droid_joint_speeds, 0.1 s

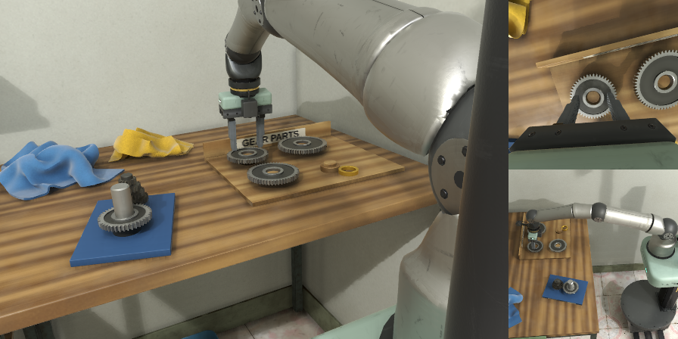R joints 5 68 -14 42 14 65 -5, 771 -122 56, 10 -2 -99, -17 -99 0, 51. Torso joints 485. Base. Camera -121 258 357, 85 -38 -35, -42 -90 -5

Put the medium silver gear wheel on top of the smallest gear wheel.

[0.01, 0.07, 0.01, -0.03, 0.00, -0.04, 0.00, 0.54, 0.000, 0.000, 0.000, 0.00]
